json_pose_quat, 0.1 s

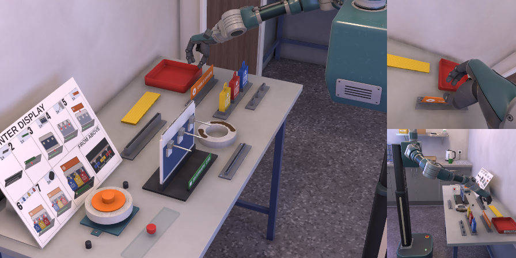R 645 -362 938, 19 7 -98, 93 -34 16, 24, tips 15 27 124, 24 66 126, 6 67 125, -10 40 66, -22 39 59. Base. Camera -109 1357 1893, 34 -76 -55, -91 -41 0
{"arm": {"position": [0.645, -0.362, 0.938], "rotation": [0.027, 0.813, 0.573, 0.097], "gripper": 0.024, "thumb": [0.015, 0.027, 0.124], "index": [0.024, 0.066, 0.126], "middle": [0.006, 0.067, 0.125], "ring": [-0.010, 0.040, 0.066], "little": [-0.022, 0.039, 0.059]}, "base": [0.000, 0.000, 0.000]}

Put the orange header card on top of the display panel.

{"arm": {"position": [0.645, -0.389, 0.922], "rotation": [0.029, 0.769, 0.634, 0.070], "index": [0.024, 0.066, 0.125], "middle": [0.007, 0.066, 0.125]}}
